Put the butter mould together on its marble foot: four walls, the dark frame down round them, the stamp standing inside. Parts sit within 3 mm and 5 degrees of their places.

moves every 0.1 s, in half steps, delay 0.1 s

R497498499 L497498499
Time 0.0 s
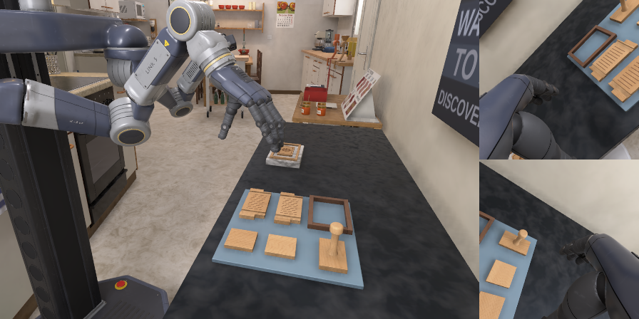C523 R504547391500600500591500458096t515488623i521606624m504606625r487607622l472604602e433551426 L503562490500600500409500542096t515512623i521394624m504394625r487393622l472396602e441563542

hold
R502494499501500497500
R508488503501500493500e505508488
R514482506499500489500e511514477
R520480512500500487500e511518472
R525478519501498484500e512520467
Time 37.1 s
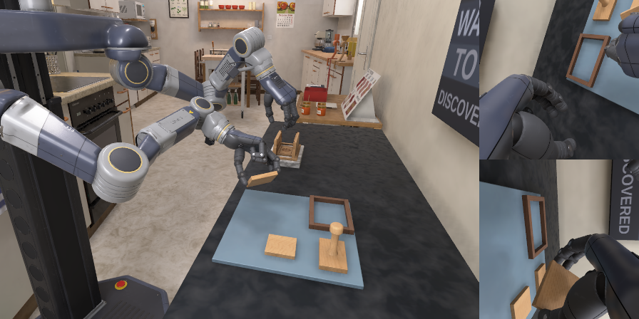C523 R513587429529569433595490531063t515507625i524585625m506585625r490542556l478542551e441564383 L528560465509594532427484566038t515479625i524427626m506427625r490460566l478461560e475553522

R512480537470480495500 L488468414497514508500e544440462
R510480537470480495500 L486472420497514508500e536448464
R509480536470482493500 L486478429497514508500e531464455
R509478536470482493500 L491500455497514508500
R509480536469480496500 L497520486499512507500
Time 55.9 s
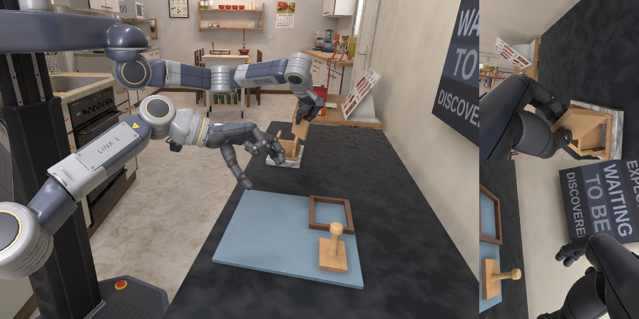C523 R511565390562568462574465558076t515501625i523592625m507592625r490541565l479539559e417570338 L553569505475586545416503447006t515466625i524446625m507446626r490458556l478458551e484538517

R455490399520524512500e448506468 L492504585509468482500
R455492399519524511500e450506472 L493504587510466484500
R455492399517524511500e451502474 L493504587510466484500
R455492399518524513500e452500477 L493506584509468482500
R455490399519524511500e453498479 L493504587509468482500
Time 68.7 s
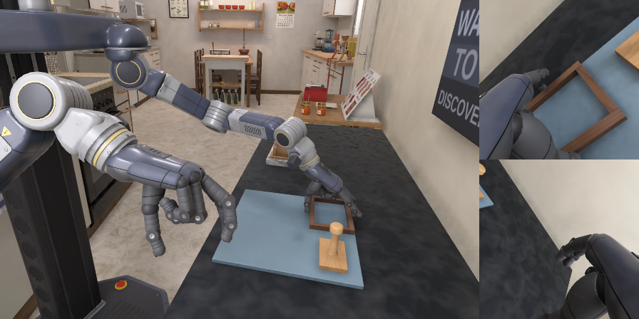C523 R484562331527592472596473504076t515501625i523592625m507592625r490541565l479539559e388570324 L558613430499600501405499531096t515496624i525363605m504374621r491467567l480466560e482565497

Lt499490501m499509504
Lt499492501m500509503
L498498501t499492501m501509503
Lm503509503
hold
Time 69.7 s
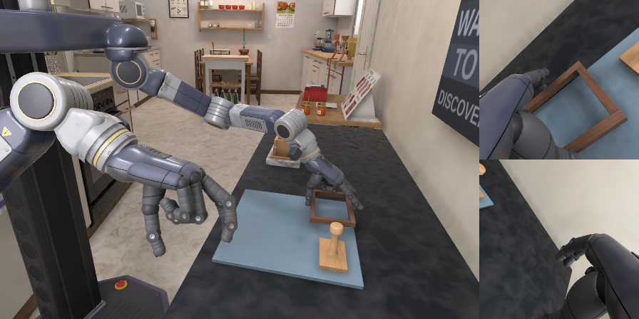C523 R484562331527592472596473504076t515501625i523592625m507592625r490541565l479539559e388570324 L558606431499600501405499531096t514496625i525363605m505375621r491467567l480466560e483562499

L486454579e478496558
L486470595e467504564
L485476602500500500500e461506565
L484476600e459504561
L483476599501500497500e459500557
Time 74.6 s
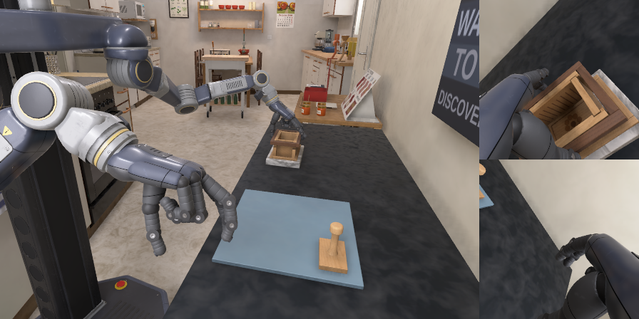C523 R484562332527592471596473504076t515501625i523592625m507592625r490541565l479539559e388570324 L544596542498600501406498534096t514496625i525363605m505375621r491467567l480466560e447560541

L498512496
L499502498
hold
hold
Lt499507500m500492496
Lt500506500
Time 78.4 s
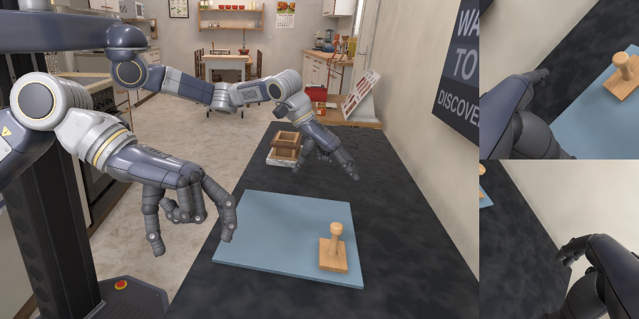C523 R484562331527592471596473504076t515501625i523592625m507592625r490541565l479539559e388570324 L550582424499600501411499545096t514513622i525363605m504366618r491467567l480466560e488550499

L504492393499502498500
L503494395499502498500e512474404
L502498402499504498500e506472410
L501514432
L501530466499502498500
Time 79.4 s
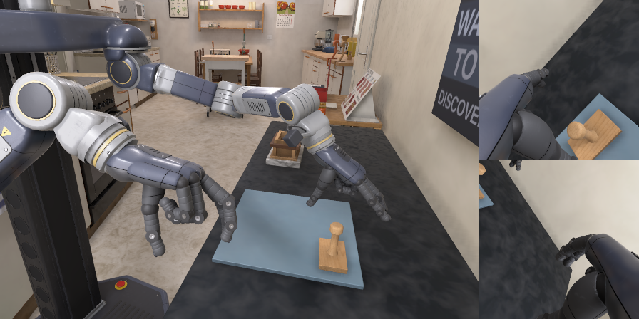C523 R484562331527592472596473504076t515501625i523592625m507592625r490541565l479539559e388570324 L552585387500600500412500548096t514513622i525363605m504366618r491467567l480466560e492545469

hold
hold
L499500503
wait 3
L499512503t501489502i499537520m502536508r499492499l499495499
L498526501t501485502i499542521m502539508
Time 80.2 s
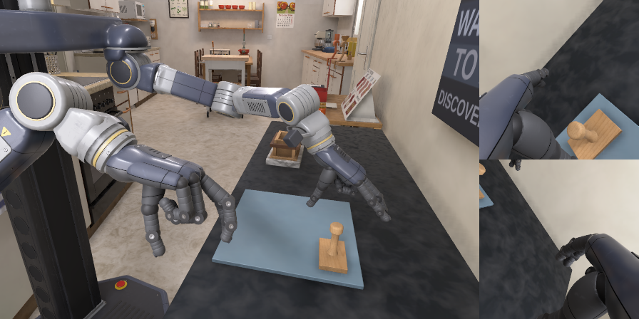C523 R484562331527592472596473504076t515501625i523592625m507592625r490541565l479539559e388570324 L552586387500600500412500548096t514513622i525364606m504367618r491467567l480466560e492545469

L498532501t501485501i499535514l499496500
L498532501t501491501m500512500
L500530500t500494501i500510500m500512500
L500526500t500494499i500512500m500512500
L498516501t500500498i500512500m500512500
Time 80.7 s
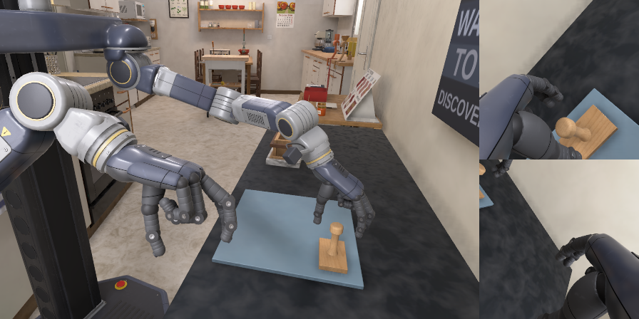C523 R484562331527592472596473504076t515501625i523592625m507592625r490541565l479539559e388570324 L552595387500600500412500548069t515494626i524410626m506411625r490460566l479461560e491549469

Lt500495499i500511500m500510500
Lt500492499i500505500m500505500
Lt500491500i500504500m500504500
Lt500499500i500503500m500503500
Lt500494499i500507499m500506498r500500498l500500498
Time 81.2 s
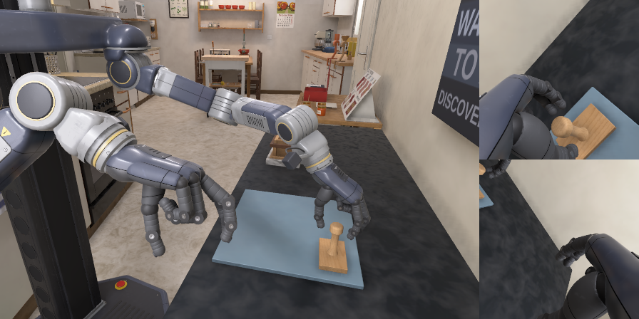C523 R484562331527592472596473504076t515501625i523592625m507592625r490541565l479539559e388570324 L552596387500600500412500548048t515485625i524423626m506423625r490460566l479461560e490550469

L499498503t500496500i500505500m500504500r500501500l500501500
Li500505500m500505500r500500501l500500501
L500498504t500496500i500504500r500500501l500500501
Lt500496500i500505500m500505500
Lt500495500i500505500m500505500
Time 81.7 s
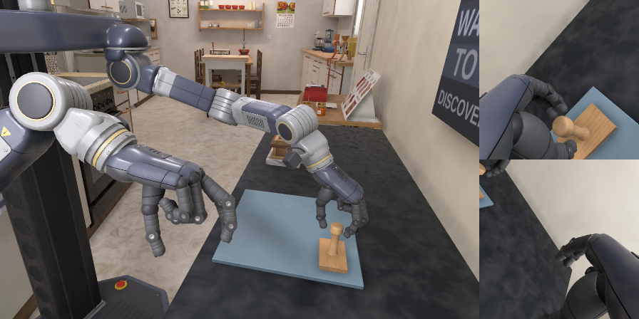C523 R484562331527592472596473504076t515501625i523592625m507592625r490541565l479539559e388570324 L552596387500600500412500548035t515480624i524431625m506430625r490460566l479461560e490550469

Lt500496500i500505500
Lt500495500i500505500m500505500
Lt500495500i500505500m500505500
Lt500495500i500505500m500505500
Lt500498500i500501500m500501500
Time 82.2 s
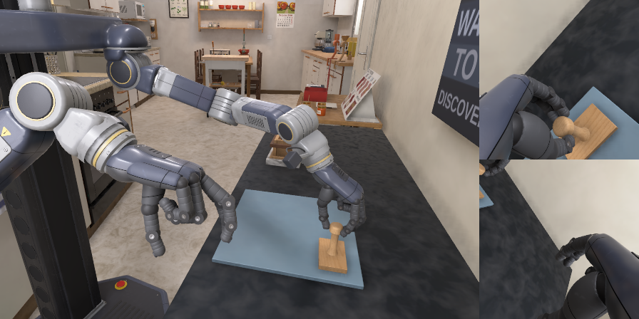C523 R484562331527592472596473504076t515501625i523592625m507592625r490541565l479539559e388570324 L552596387500600500412500548023t515474625i524437626m506436625r490460566l478461560e490550469

Lt500490497i499504498m500504498r500500498l501500498
Lt501482495i498507497m500507496r500500497
Lt502480494i498509497m500509496r500500497l501500497
Lr500500497
Lt502480494i499510497m500510496r500500497l501500497
Lr500500497
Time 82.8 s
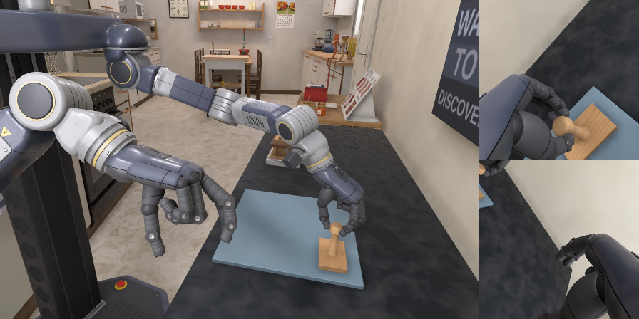C523 R484562331527592472596473504076t515501625i523592625m507592625r490541565l479539559e388570324 L552596387500600500412500548020t515472624i523438625m506437625r490460562l479461556e490550469

Lr500500497l500500498
Lr500500497l500500498
L498494501
L496472502m499510496r500499498l500499498
L496448506498502501500
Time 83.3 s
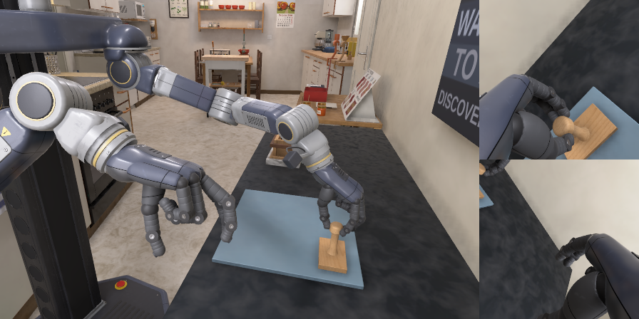C523 R484562331527592472596473504076t515501625i523592625m507592625r490541565l479539559e388570324 L552596387500600500412500548020t515472624i524439625m507437625r491460559l479461553e490550469

L498440537499502503500e510476533
L497446569r499499499l500499499e510482560
L497462596499500503500
L496478607
L496486612499500503500r500499499l500499499
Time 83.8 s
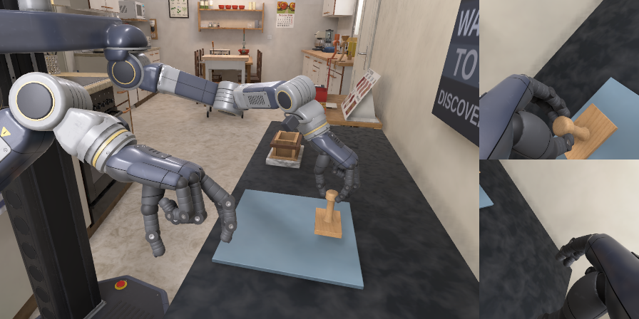C523 R484562331527592472596473504076t515501625i523592625m507592625r490541565l479539559e388570324 L552582403498600500413499548020t515472624i524439625m506437625r490459557l478459551e492547481

L498486611e482512583
L498486611500500504500e478506581
L496484612e475506574
L495484610e470508569
L497484609501502502500e468504566
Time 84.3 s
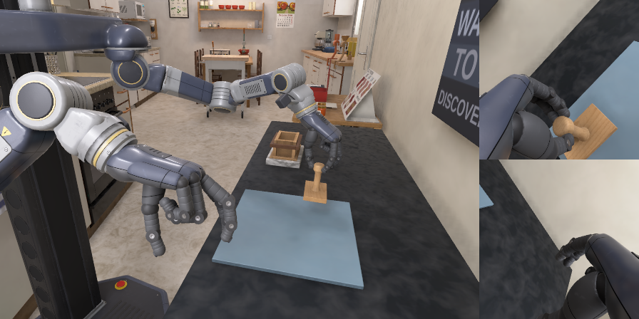C523 R484562331527592472596473504076t515501625i523592625m507592625r490541565l479539559e388570324 L552579430497600499413498548020t515472624i524439625m506437625r490458556l478458551e486551505

L497484609
L497484609499500503500
L497484609500500504500
L497484609e467496546
L495484610501500502500e467490546
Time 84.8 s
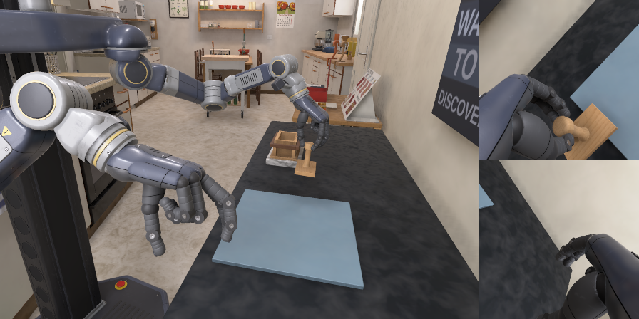C523 R484562331527592472596473504076t515501625i523592625m507592625r490541565l479539559e388570324 L551575463495600499413496549020t515472624i524439625m506437625r490458556l478458551e476553521

L495484610499500503500
L497484609
L497484609501500502500
L496484607501500502500
L496482607e481480525
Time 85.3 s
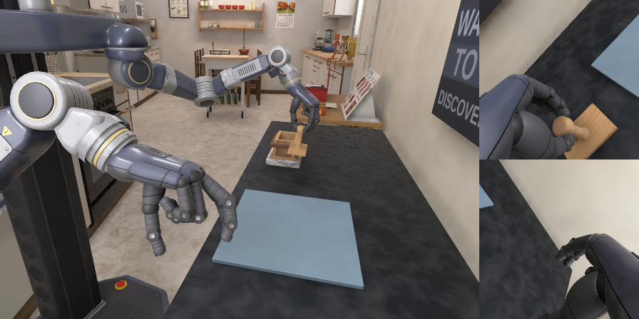C523 R484562331527592472596473504076t515501625i523592625m507592625r490541565l479539559e388570324 L551571491493600498413495549020t515472624i524439625m506437625r490458556l478458551e467551532

L497482609501500502500e485474523
L497484609501500502500e489472519
L495484608e497470515
L496484607501500502500e501466511
L495486606499500503500e507464505
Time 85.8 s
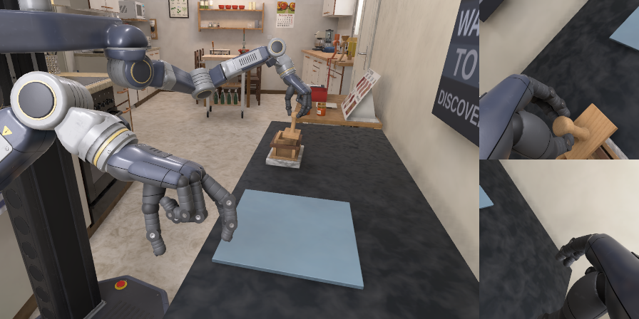C523 R484562332527592471596473504076t515501625i523592625m507592625r490541565l479539559e388570324 L550567520492600498413494550020t515472624i524439625m506437625r490458556l478458551e463545538

L495492597e511462503
L497512564501502502500
L498532530
L497526508501500502500
hold
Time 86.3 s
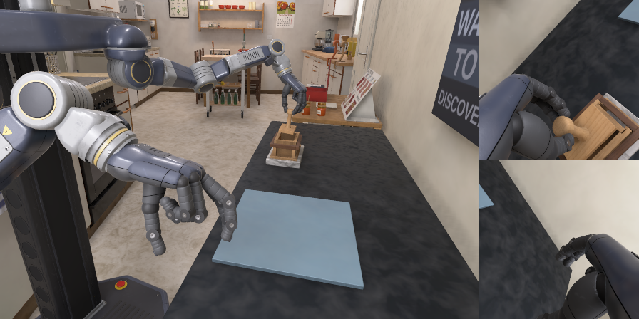C523 R484562332527592471596473504076t515501625i523592625m507592625r490541565l479539559e388570324 L550570542489599497414492551020t515472624i524439625m506437625r490458556l478458551e464539539

L497498499
hold
hold
L500506500498500501500
L503514501497500504500
L502516499
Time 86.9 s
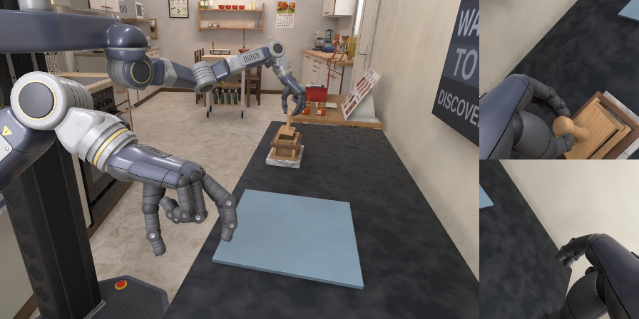C523 R484562332527592471596473504076t515501625i523592625m507592625r490541565l479539559e388570324 L550572542489599497414492550020t515472624i524439625m506437625r490458556l478458551e465540538

L500512500
L499508503501500497500
L498504501501500493500
L490506498503500487500
L482510496503500485500
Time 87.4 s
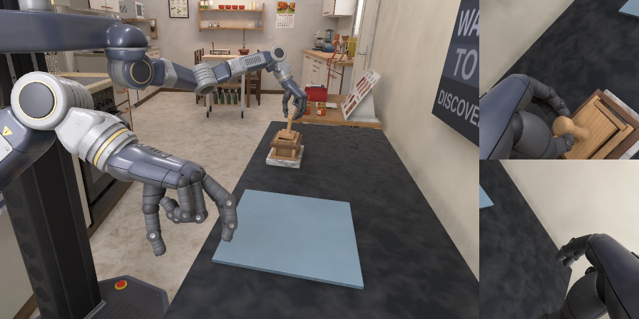C523 R484562332527592471596473504076t515501625i523592625m507592625r490541565l479539559e388570324 L551575542489599497414493551020t515472624i524439625m506437625r490458556l478458551e465541538

L485514497503500487500t503480494r500499500
L491518496
L496524497
L497530499
L497534499
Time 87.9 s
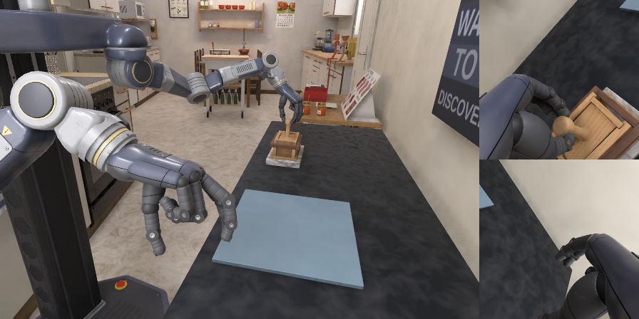C523 R484562332527592471596473504076t515501625i523592625m507592625r490541565l479539559e388570324 L549580542497600498414499550020t516472624i524439625m506438625r490457556l478458551e458550540

L497534499
L497530499
L497526499
L497516499
hold
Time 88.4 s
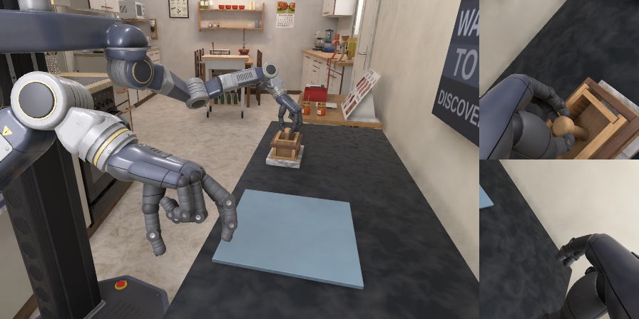C523 R484562332527592471596473504076t515501625i523592625m507592625r490541565l479539559e388570324 L549590542497600498414499550020t516472624i524439625m506438625r490457556l478458551e457554538

hold
hold
hold
L496496497
hold
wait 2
